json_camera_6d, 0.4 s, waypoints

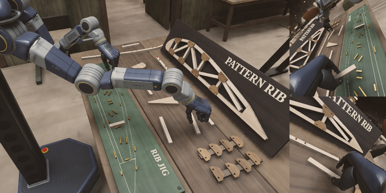R 206 93 863, 2 78 62, 99 -9 8, 16, tips 15 25 125, 15 69 125, 7 44 74, -10 40 66, -22 38 59. L -170 -131 1091, 2 78 63, -83 -34 45, 2, tips 15 -35 124, 16 -59 125, 7 -45 63, -10 -43 56, -22 -42 51. Base. Camera 659, -2 -78 -62
{"right": {"position": [0.206, 0.093, 0.863], "rotation": [-0.122, -0.615, 0.779, 0.992, -0.091, 0.084], "gripper": 0.016, "thumb": [0.015, 0.025, 0.125], "index": [0.015, 0.069, 0.125], "middle": [0.007, 0.044, 0.074], "ring": [-0.010, 0.040, 0.066], "little": [-0.022, 0.038, 0.059]}, "left": {"position": [-0.170, -0.131, 1.091], "rotation": [-0.561, 0.529, -0.637, -0.828, -0.341, 0.446], "gripper": 0.002, "thumb": [0.015, -0.035, 0.124], "index": [0.016, -0.059, 0.125], "middle": [0.007, -0.045, 0.063], "ring": [-0.010, -0.043, 0.056], "little": [-0.022, -0.042, 0.051]}, "base": [0.000, 0.000, 0.000]}

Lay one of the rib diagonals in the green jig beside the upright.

{"right": {"position": [0.206, 0.093, 0.864], "rotation": [-0.122, -0.616, 0.778, 0.992, -0.090, 0.084], "gripper": 0.017, "thumb": [0.015, 0.025, 0.125], "index": [0.015, 0.068, 0.125], "middle": [0.007, 0.044, 0.074], "ring": [-0.010, 0.040, 0.066], "little": [-0.021, 0.038, 0.059]}, "left": {"position": [-0.169, -0.086, 1.032], "rotation": [-0.880, 0.307, -0.361, -0.474, -0.541, 0.695], "gripper": 0.001, "thumb": [0.017, -0.051, 0.118], "index": [0.019, -0.043, 0.119], "middle": [0.006, -0.045, 0.062], "ring": [-0.010, -0.043, 0.056], "little": [-0.021, -0.041, 0.051]}, "base": [0.000, 0.000, 0.000]}
